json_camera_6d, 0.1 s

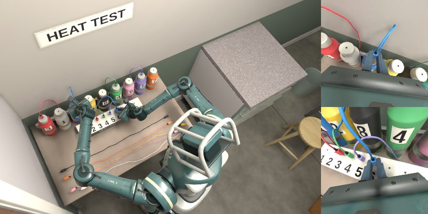R -267 21 1599, -74 -9 67, 50 -74 45, 13. L -477 -20 1418, -58 -27 77, 76 -53 38, 13. Base. Camera 1545, 15 -44 -89
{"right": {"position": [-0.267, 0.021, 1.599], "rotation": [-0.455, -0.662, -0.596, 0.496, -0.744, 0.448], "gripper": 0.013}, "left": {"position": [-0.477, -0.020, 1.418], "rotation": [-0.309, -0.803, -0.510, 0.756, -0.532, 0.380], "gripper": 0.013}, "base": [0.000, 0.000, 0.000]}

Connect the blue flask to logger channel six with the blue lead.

{"right": {"position": [-0.268, 0.025, 1.608], "rotation": [-0.467, -0.666, -0.582, 0.496, -0.742, 0.451], "gripper": 0.000}, "left": {"position": [-0.478, -0.016, 1.427], "rotation": [-0.321, -0.808, -0.494, 0.757, -0.533, 0.379], "gripper": 0.000}, "base": [0.000, 0.000, 0.000]}
